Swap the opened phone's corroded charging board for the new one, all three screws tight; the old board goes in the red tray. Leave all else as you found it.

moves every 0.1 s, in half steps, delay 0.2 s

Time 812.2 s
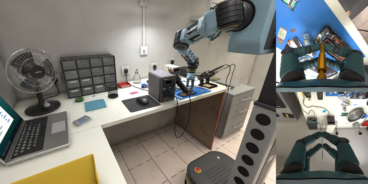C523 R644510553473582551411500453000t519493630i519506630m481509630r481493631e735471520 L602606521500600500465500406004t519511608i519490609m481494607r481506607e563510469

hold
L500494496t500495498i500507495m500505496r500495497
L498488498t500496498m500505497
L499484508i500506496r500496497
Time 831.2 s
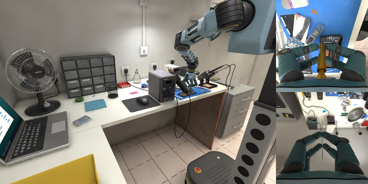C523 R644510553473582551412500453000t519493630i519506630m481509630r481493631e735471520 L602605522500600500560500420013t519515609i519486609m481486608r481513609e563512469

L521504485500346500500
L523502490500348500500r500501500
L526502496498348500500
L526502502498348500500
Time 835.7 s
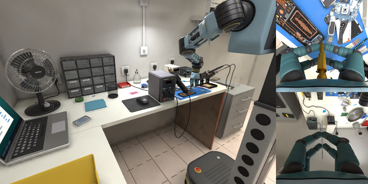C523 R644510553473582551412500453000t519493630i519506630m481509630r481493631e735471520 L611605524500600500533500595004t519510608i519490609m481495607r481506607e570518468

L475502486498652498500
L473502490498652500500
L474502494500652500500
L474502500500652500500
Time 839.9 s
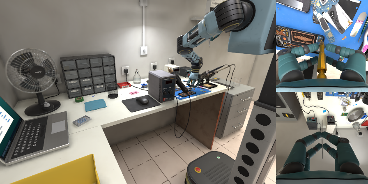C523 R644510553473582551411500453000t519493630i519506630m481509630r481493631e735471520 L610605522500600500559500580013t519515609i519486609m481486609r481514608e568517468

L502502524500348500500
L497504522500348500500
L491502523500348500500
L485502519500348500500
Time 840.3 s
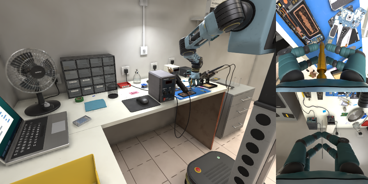C523 R644510553473582551411500453000t519493630i519506630m481509630r481493631e735471520 L611605526500600500481500598013t519515609i519486609m481486609r481514608e572519468

L481504517500348500500
L477504512500346500500
L476502508502346500500
L474502502502348500500
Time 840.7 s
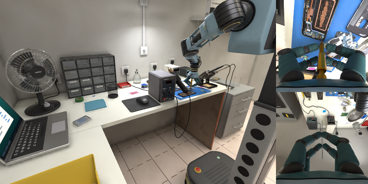C523 R644510553473582551411500453000t519493630i519506630m481509630r481493631e735471520 L609605529500600499415500552013t519515609i519486609m481486609r481514608e575520468

L474502498502356500500
L480504497500394500500
L488504497500438500500
hold
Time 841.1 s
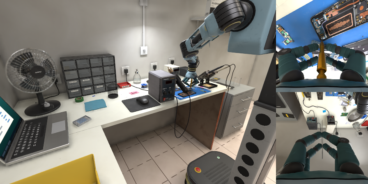C523 R644510553473582551412500453000t519493630i519506630m481509630r481493631e735471520 L606605530500600500401500484013t519515609i519486609m481486609r481514608e573521467

hold
hold
hold
Lt500495500i500505500m500505500r500496501
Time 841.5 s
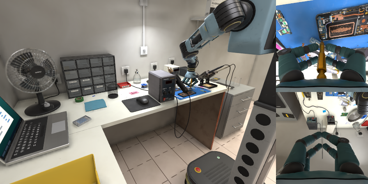C523 R644510553473582551411500453000t519493630i519506630m481509630r481493631e735471520 L605606530500600500406500467013t519515609i519486609m481486609r481514608e573522466

L498502496502502500500
Li500505500m500505500r500495500
L498502498502504500500t500501500i500500499m500505500r500495500
L498504498500504500500t500501500i500499499m500505500r500495500
L500504498500512500500m500505500r500495500
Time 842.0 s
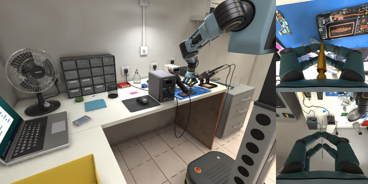C523 R644510553473582551412500453000t519493630i519506630m481509630r481493631e735471520 L605605530500600500405500467007t519511609i519488610m481490609r481511609e573522466

L508502497500548500500t500498499i500503499m500501499r500499499
L516502499500592500500t500496497i500507496m500504496r500497496
L522502497502628500500t500494496i500510494m500506493r500494493
L524502492502644500500m500507494r500493494
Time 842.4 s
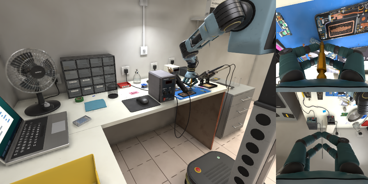C523 R644510553473582551411500453000t519493630i519506630m481509630r481493631e735471520 L605605530500600500403500474008t519512609i519487609m481494610r481507610e573522467

L521502489502650500500t500494497i500509494
L521502483502652500500
L517502479502652500500
L512502475500652500500
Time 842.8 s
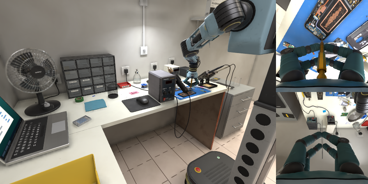C523 R644510553473582551411500453000t519493630i519506630m481509630r481493631e735471520 L609605529500600500415501553004t519510608i519490609m481495607r481506607e574520468

L508502473500652500500
L504502472500652500500
L498502472500652500500
L492502472500652500500
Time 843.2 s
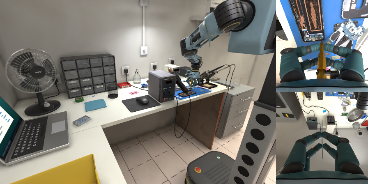C523 R644510553473582551412500453000t519493630i519506630m481509630r481493631e735471520 L611605527500600500472500596004t519510609i519490609m481495607r481506607e573519468

L486502473500652500500
L482502475500654500500
L479502479500654500500
L477502485500652500500
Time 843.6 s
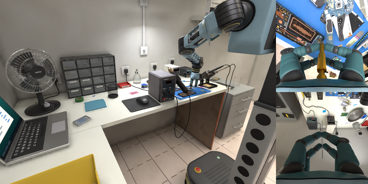C523 R644510553473582551412500453000t519493630i519506630m481509630r481493631e735471520 L611605522500600500560500580004t519510609i519490609m481495607r481506607e567516468

L473502490498652500500
L474502494498652500500
L472502500498652500500
L472502506498652500500
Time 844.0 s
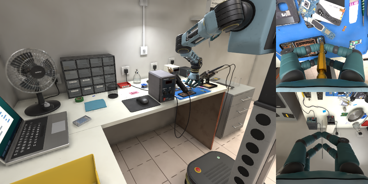C523 R644510553473582551412500453000t519493630i519506630m481509630r481493631e735471520 L608606520500600501598500520004t519510609i519490609m481495607r481506607e565515468

L475502512500652500500
L479502515500652500500
L483502517500654500500
L487502521500654500500
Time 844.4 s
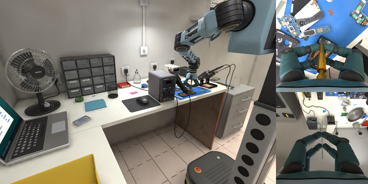C523 R644510553473582551412500453000t519493630i519506630m481509630r481493631e735471520 L603606521500600500575500433004t519510609i519490609m481495607r481506607e563512468

L493502522500654500500
L497502522500644500500
L499502516500606502500
L501502508500562502500
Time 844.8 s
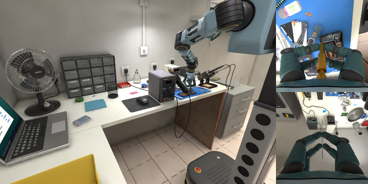C523 R644510553473582551411500453000t519493630i519506630m481509630r481493631e735471520 L602606525501600500511500401004t519510609i519489609m481495607r481506607e565511469

hold
hold
hold
hold
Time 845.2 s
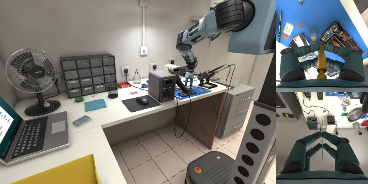C523 R644510553473582551411500453000t519493630i519506630m481509630r481493631e735471520 L602605527500600500466500406004t519510609i519489609m481495607r481506607e567511470

L500498498500500500500
hold
hold
hold
